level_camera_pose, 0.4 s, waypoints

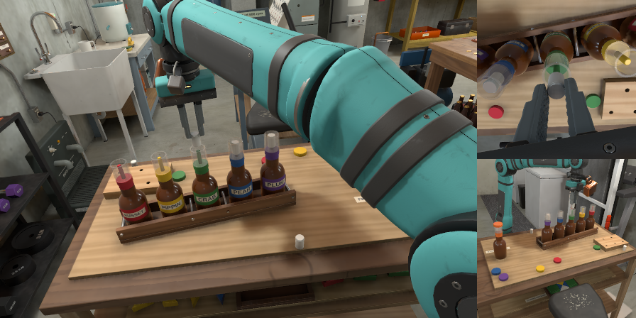R -121 299 562, 0 100 0, -97 0 -26, 18. Camera 553, -5 56 83, 100 8 0
R470575391500600500403500474018

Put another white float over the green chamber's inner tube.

R470582391500600500403500474015
